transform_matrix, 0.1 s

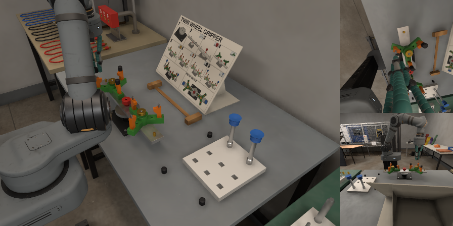R 357 365 1039, 0 0 -100, 87 50 0, 17. Base. Camera 108 -519 1523, 43 65 -63, 83 -56 0
matrix: -0.498 0.867 -0.003 0.357 0.867 0.498 -0.003 0.365 -0.001 -0.004 -1.000 1.039; gripper: 0.017
base: 0.000 0.000 0.000

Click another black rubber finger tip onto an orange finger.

matrix: -0.499 0.867 0.005 0.361 0.867 0.499 0.010 0.387 0.006 0.009 -1.000 1.028; gripper: 0.008
